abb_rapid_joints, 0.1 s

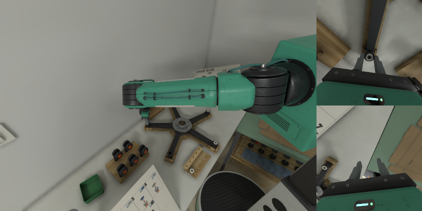R joints 73 48 -107 116 -115 69 102, 452 -207 167, 0 0 -100, -45 -89 1, 47. L joints 71 56 -112 73 91 -51 -95, 570 505 76, -1 0 -100, -92 39 1, 31. Torso joints 806. Base. Camera -168 610 852, 74 -19 -65, -30 -95 -5
T_ROB_R: MoveAbsJ [72.8,47.5,-107.2,115.6,-114.9,69.3,101.6], vmax, fine, tool0;
T_ROB_R: g_MoveTo 47.2;
T_ROB_L: MoveAbsJ [70.9,56.4,-112.3,72.6,90.6,-50.9,-95.0], vmax, fine, tool0;
T_ROB_L: g_MoveTo 30.6;
Set_torso [806.3];
Set_base [0.0,0.0,0.0];

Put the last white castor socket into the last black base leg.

T_ROB_R: MoveAbsJ [72.8,47.5,-107.2,115.7,-114.9,69.3,101.6], vmax, fine, tool0;
T_ROB_L: MoveAbsJ [72.0,58.2,-112.5,76.1,89.1,-51.6,-93.7], vmax, fine, tool0;
